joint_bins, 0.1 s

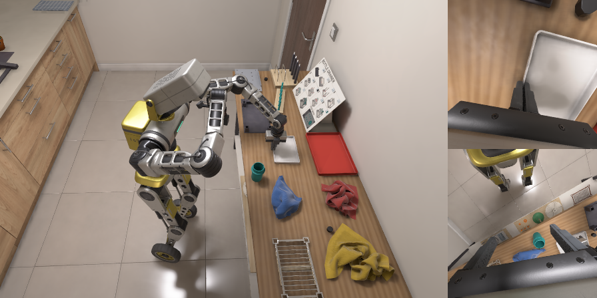R joints 116 11 -78 107 -61 98 -79, 278 25 333, 0 0 -100, 0 100 0, 110. L joints 86 40 -111 68 96 -68 -49, 537 296 22, 1 0 -100, 97 25 1, 2. Torso joints 466. Base. Camera 496 -815 1238, -14 64 -76, 97 25 3

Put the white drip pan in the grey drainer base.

128 128 128 128 128 128 128 255 133 132 130 133 128 123 135 0 128 128 128 128
